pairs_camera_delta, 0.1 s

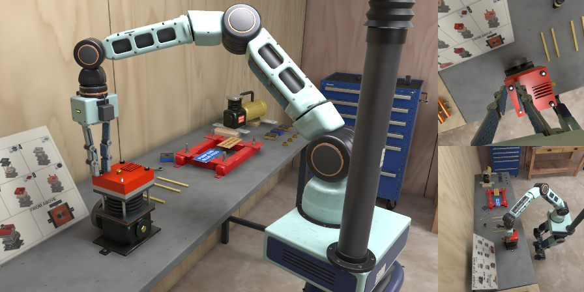R -304 50 968, -3 94 34, 57 -26 78, 23. Base. Camera 605, 2 -94 -34

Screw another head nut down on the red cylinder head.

position x=+0 y=+0 z=+0 rotation rx=+0.0 ry=+1.0 rz=+0.4 grip=-22 | base forward=+0 left=+0 turn_left=+0.0
